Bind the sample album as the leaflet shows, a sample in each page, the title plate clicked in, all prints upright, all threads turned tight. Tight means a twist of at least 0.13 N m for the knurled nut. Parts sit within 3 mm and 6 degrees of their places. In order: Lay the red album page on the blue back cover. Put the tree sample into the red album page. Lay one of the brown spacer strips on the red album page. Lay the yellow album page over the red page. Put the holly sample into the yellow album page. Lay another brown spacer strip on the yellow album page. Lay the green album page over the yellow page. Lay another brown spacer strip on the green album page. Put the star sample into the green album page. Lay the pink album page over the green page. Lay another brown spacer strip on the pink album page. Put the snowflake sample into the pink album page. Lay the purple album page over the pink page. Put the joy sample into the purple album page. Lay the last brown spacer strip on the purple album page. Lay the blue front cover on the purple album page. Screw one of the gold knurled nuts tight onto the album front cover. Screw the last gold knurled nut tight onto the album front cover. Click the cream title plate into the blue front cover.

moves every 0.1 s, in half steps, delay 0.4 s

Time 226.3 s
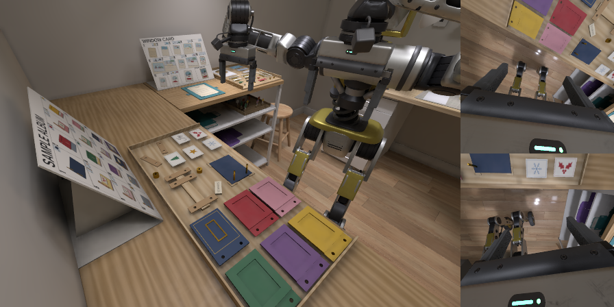C537 R509565440500600500421500561110e507532509 L559548356500600500420500561110e628509343

hold
B504500494
B515500480
B529499462
R496502499 L494502498 B540498447
R497502500 B547497439
B548497437
B543498443
B533499455
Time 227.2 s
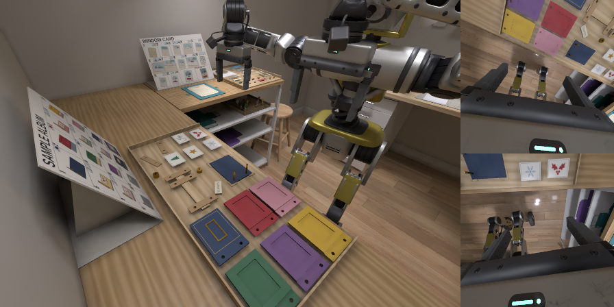C537 R506565442500600500424500565110e507532511 L551548356500600500424500565110e619509338

B520499473
hold
R503498499 L504498500
hold
hold
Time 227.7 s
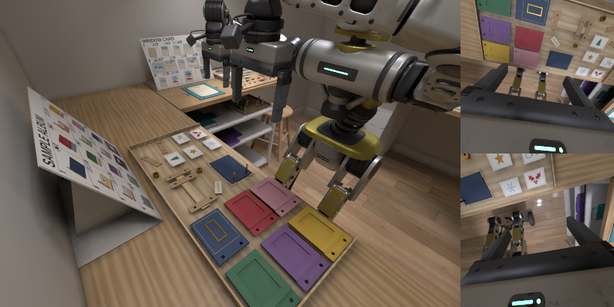C537 R491565450500600500440500580110e507532517 L515548356500600500440500580110e580509325

hold
hold
R500500500
hold
hold
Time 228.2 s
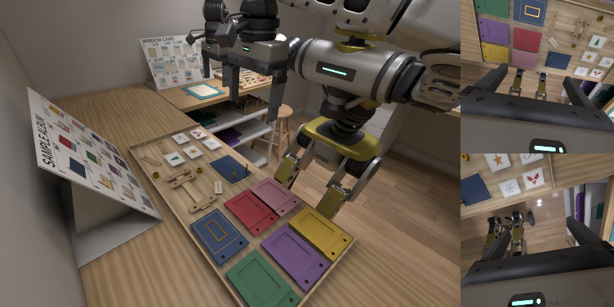C537 R491565451500600500441500581110e507532517 L515548356500600500441500580110e577509324

hold
E502505
E510523
E519547
E524560
E521551
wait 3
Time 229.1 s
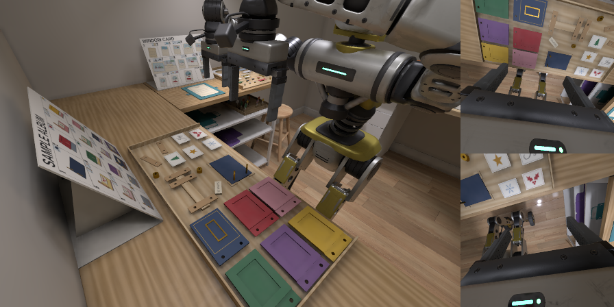C537 R490565451500600500441500581110e507532517 L514548356500600500441500580110e577509324

hold
hold
hold
R499502497500502500500 L500502500
R490512485500512500500 L502518497
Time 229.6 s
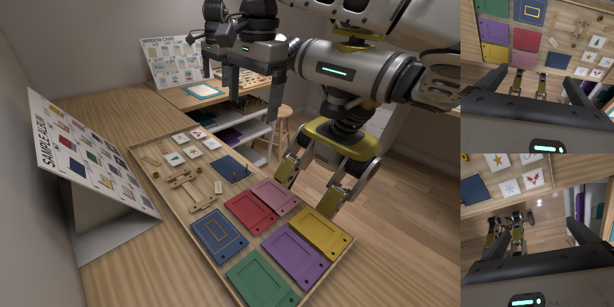C537 R490565451500600500441500581110e507532517 L514548356500600500441500580110e577509324

R480524470500526500460 L502540492
R468538450500542500460e472472464 L502566485500498500500
R459550434500554500460e459476450 L503584483
R452558425500560500487 L503596481
R450558424499562502500e455480429 L503598481500498500500
R451558423499564502500 L503598481
R451560423497564501500 L503598481500498500500
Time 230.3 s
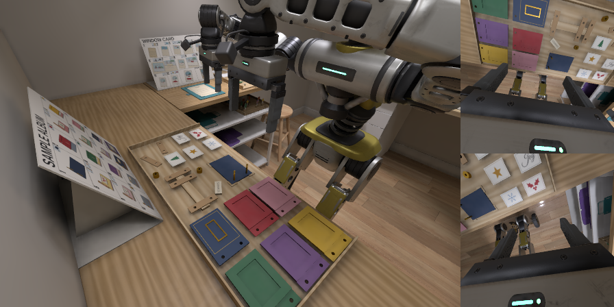C537 R486569445500600500456500590072e504527513 L515556355500600500440500580110e578512322

R451558423497564501500 L504600480
R450558424499564502500 L503598481500498500500e502544488
R450558424499564502500 L504588484e503538490
R450558424499562502500 L503576486e501532494
R455552429499558502500 L502556488
